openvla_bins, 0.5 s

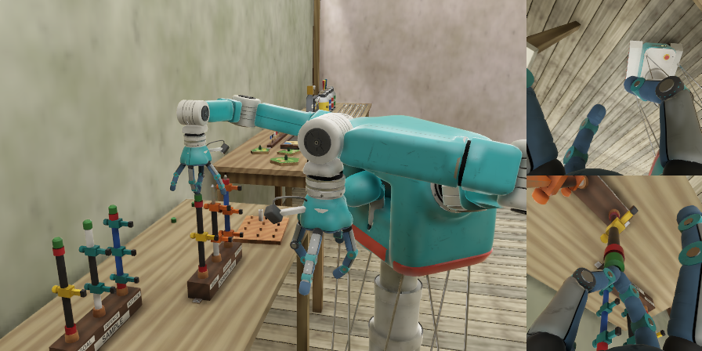R -182 39 1341, 2 96 28, -28 27 -92, 0, tips 0 -1 122, 76 0 122, 0 5 122, -75 0 122. L 97 149 777, 2 96 28, -92 -10 39, 30, tips 0 22 123, 96 0 109, 0 -22 123, -96 0 108. Base. Camera 728, -2 -96 -28

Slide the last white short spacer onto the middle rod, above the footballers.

143 84 169 128 127 128 62 128 92 145 142 128 119 128 170 154 114 128 119 128 128 128 128 128 128 62 128 128 128 128 128 128 128 128 128 128 128 128 128 128 128
